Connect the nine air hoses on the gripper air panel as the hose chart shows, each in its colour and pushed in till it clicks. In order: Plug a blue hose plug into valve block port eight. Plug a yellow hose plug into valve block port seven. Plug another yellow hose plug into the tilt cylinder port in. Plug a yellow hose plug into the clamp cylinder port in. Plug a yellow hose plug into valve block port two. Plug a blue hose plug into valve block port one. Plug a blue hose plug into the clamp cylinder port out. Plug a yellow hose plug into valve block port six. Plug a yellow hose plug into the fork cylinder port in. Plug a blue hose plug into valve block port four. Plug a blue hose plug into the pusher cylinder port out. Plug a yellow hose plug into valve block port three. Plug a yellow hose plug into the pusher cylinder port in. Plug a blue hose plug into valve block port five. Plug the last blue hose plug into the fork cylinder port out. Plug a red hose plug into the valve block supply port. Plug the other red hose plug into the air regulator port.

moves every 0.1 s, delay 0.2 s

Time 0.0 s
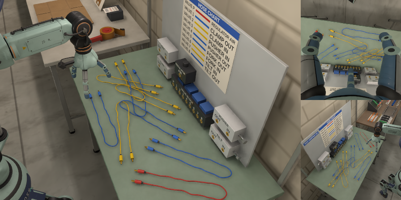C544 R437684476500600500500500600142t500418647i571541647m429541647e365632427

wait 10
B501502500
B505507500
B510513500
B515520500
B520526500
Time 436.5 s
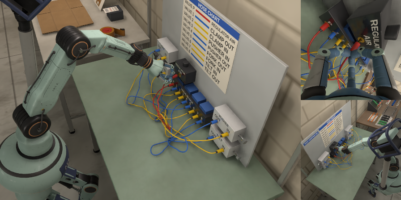C544 R525737543576565506552446434001t500491633i506504630m493507634e425649490

R505500501i497498498m508493493
R505499503500500499500
R501501500500500500500
R502503500t500507496
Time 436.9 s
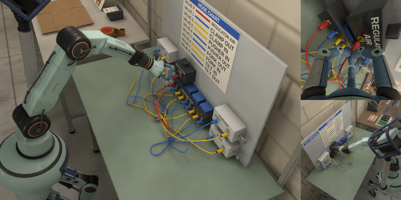C544 R526737543576565506551445434001t500491633i506504629m492507634e425649490

hold
hold
hold
hold
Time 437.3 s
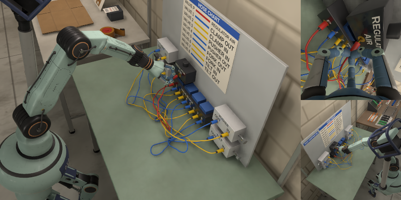C544 R526737543576565506551445434001t500491633i506504629m492507634e425649490

hold
R500501500t500508494i495497497m510492491
R498501500m511491491
R497501499
R495499498500500499500t500506496i497498499m508493494
R494499499
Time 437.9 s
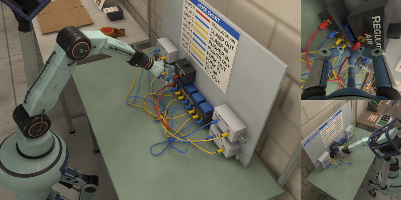C544 R526738543576565506551446434001t500492633i506504629m493507634e425649490

R495499500
R497499500
R498500500
hold
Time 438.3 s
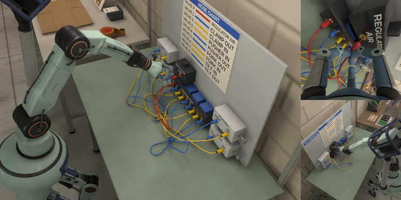C544 R524737542577564506551445434001t500491633i506503630m493507634e424648489

hold
hold
R500499501
R501498503500501500500m507493494
R501497504i497499499
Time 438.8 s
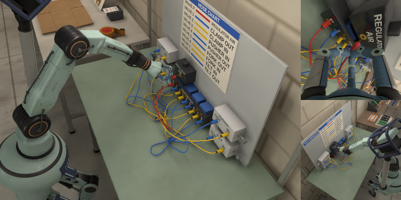C544 R523737542576564506551445434001t500492633i506503630m493507634e424648489

R501497504500502500500t500506497m506494494
R501497504i498499499
R502499502
R504502499
